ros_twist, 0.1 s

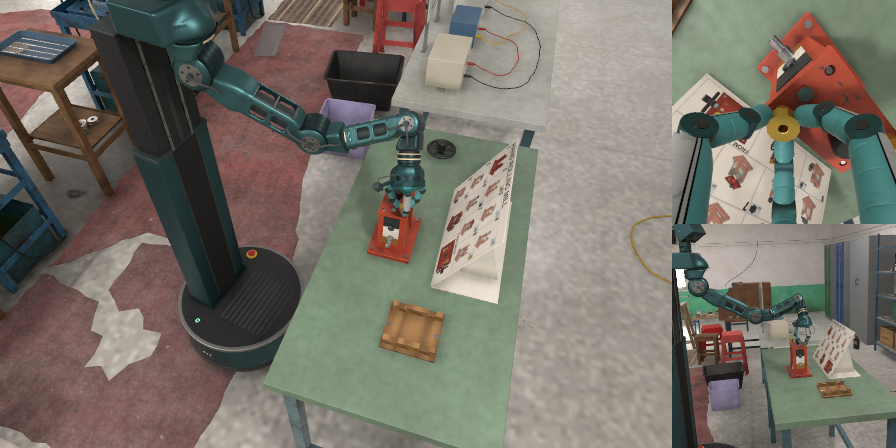R 646 92 206, 0 1 -100, -42 91 1, 22, tips 0 -20 152, 17 10 151, -16 9 151. Base. Camera 958 -838 1233, -33 57 -75, 88 48 -2

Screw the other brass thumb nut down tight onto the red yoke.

twist: {linear: {x: -0.002, y: 0.004, z: -0.002}, angular: {x: 0.03, y: -0.02, z: -0.98}}
gripper: {position: 0.008}
thumb: {thumb_x: 0.000, thumb_y: -0.079, thumb_z: 0.039}
index: {index_x: 0.100, index_y: 0.050, index_z: 0.050}
middle: {middle_x: -0.098, middle_y: 0.059, middle_z: 0.050}
cmd_vel: {linear: {x: 0.000, y: 0.000}, angular: {z: 0.00}}
